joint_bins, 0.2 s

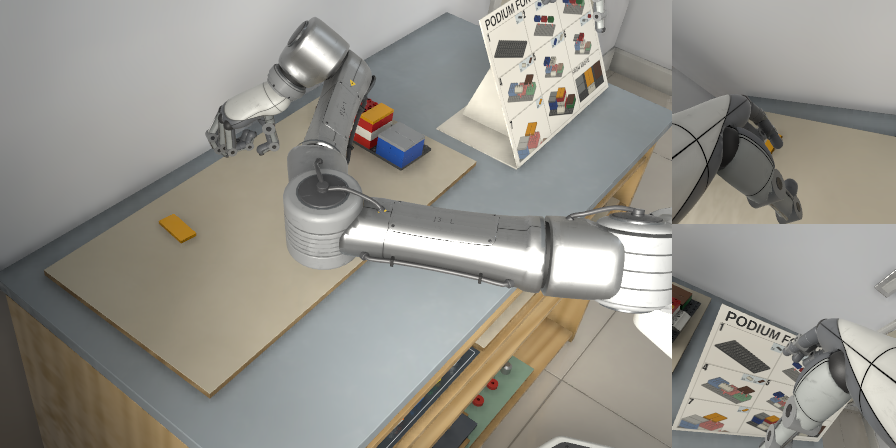R joints 83 60 -41 101 -109 99 -128, 610 -177 299, 0 0 -100, 100 0 0, 104, tips 9 -10 133, 25 112 135, 7 113 135, -11 113 131. L joints 64 62 -57 94 51 -107 109, 709 438 114, 0 -1 -100, -32 -95 1, 26, tips 15 -21 122, 17 -80 123, 7 -47 81, -11 -43 71. Torso joints 580. Base. Camera -295 985 979, 60 -45 -66, -54 -84 9

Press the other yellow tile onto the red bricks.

128 128 128 128 128 128 128 255 128 128 128 128 128 128 128 128 128 128 128 128 127 134 127 110 131 125 137 64 128 128 128 128 128 128 128 128 128 128 128 128 128 128 128 128
